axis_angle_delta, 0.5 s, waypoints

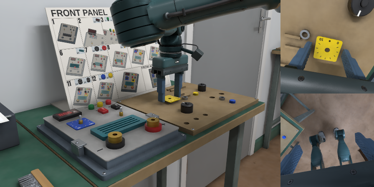R 412 -63 270, 0 0 -100, 0 -100 0, 110. L 414 381 19, 0 0 -100, -56 83 0, 62. Base. Camera -338 581 269, 94 -14 -30, -15 -99 -1

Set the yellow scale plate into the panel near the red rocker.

left position: 0.0 0.0 0.0; rotation: -0.21 -0.98 0.01 0.5; gripper: 2.2
base: 0.0 0.0 0.0
